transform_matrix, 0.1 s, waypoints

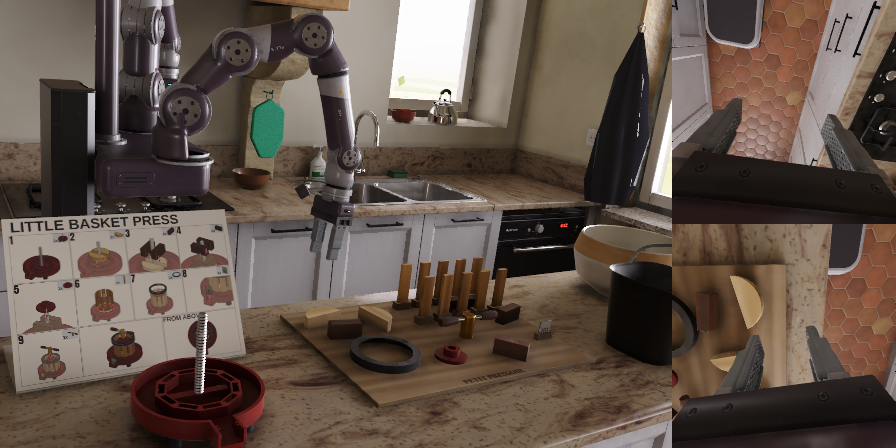R 371 -289 157, -14 -2 -99, -17 98 1, 51. L 192 416 352, 0 0 -100, 0 100 0, 94. Base. Camera -380 -1597 623, 49 83 -26, 87 -49 10
right matrix: -0.975 -0.173 -0.137 0.371 -0.172 0.985 -0.019 -0.289 0.138 0.005 -0.990 0.157; gripper: 0.051
left matrix: -1.000 0.000 -0.001 0.192 0.000 1.000 -0.002 0.416 0.001 -0.002 -1.000 0.352; gripper: 0.094
base: 0.000 0.000 0.000

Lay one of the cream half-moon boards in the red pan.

right matrix: -0.966 -0.207 -0.157 0.375 -0.205 0.978 -0.031 -0.341 0.160 0.003 -0.987 0.099
left matrix: -1.000 0.000 0.000 0.192 0.000 1.000 -0.001 0.415 0.000 -0.001 -1.000 0.352
base: 0.000 0.000 0.001
